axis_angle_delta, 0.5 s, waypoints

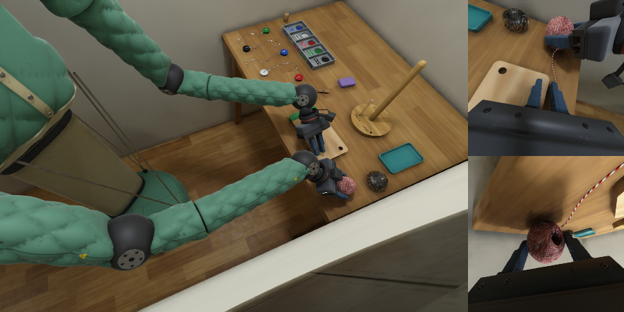R 870 377 44, 75 27 -60, -34 94 0, 70. L 752 468 44, 62 -38 -68, -52 -85 0, 17. Camera 666 -12 793, -22 38 -90, 88 48 -1

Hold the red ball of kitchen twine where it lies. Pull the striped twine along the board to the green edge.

right position: 0.0 0.0 -0.1; rotation: -0.70 0.66 -0.29 0.1; gripper: 6.8
left position: -2.8 -2.2 -1.1; rotation: -0.01 0.02 1.00 8.5; gripper: 1.7
